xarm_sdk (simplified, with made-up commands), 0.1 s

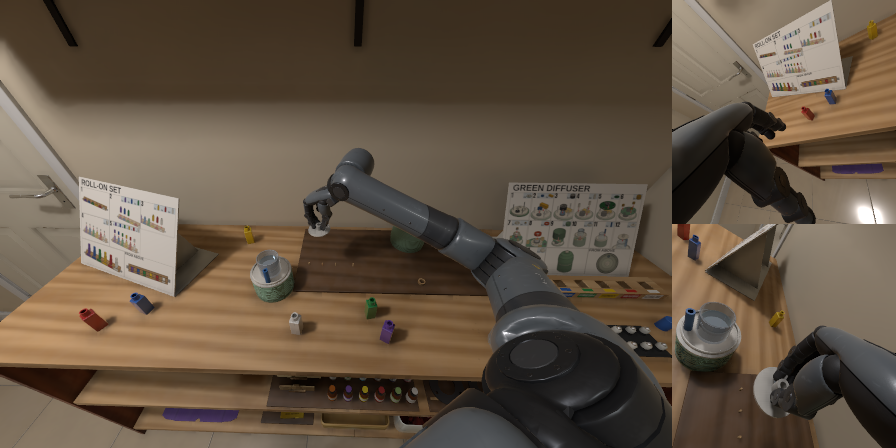R 616 -236 192, -1 0 -100, 87 49 -1, 9, tips 17 34 124, 25 59 125, 6 58 124, -14 43 56. L 426 428 292, -1 1 -100, -100 0 1, 96, tips 17 13 122, 29 -106 123, 6 -107 125, -18 -107 121. Base. Head -27 38. Camera 126 -40 611, 70 -36 -62, -46 -89 0
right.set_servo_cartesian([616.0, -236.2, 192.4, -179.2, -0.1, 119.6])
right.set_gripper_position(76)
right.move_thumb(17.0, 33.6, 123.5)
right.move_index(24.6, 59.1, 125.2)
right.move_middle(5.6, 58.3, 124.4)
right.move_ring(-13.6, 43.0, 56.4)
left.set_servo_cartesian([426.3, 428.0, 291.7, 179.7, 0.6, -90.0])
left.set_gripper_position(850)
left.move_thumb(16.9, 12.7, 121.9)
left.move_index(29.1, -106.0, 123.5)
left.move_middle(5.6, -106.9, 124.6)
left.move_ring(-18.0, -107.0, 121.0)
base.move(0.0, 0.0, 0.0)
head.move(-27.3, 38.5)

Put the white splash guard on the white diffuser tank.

right.set_servo_cartesian([616.9, -184.7, 191.3, -179.4, -0.2, 119.7])
right.set_gripper_position(0)
right.move_thumb(19.2, 47.4, 119.4)
right.move_index(23.6, 50.0, 122.2)
right.move_middle(5.6, 52.8, 122.2)
right.move_ring(-13.5, 43.1, 56.5)
left.set_servo_cartesian([426.5, 428.2, 291.6, 179.7, 0.6, -90.0])
